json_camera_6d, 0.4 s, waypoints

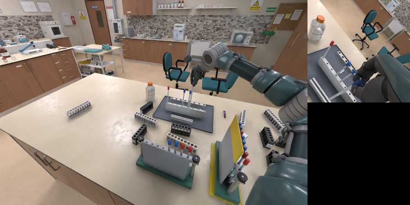R 226 -106 693, -1 77 64, 0 -64 77, 4, tips 16 40 123, 22 61 125, 4 57 121, -10 40 66, -21 39 59. Base. Head -29 35. Camera 654, 0 -81 -58
{"arm": {"position": [0.226, -0.106, 0.693], "rotation": [-1.000, -0.005, -0.007, -0.002, -0.636, 0.771], "gripper": 0.004, "thumb": [0.016, 0.040, 0.123], "index": [0.022, 0.061, 0.125], "middle": [0.004, 0.057, 0.121], "ring": [-0.010, 0.040, 0.066], "little": [-0.021, 0.039, 0.059]}, "base": [0.000, 0.000, 0.000], "head": [-0.499, 0.619]}

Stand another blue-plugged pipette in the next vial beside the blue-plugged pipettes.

{"arm": {"position": [0.188, -0.080, 0.635], "rotation": [-0.873, 0.271, -0.406, -0.486, -0.556, 0.674], "gripper": 0.000, "thumb": [0.017, 0.050, 0.120], "index": [0.021, 0.055, 0.123], "middle": [0.004, 0.054, 0.120], "ring": [-0.010, 0.040, 0.066], "little": [-0.021, 0.039, 0.059]}, "base": [0.000, 0.000, 0.000], "head": [-0.497, 0.617]}
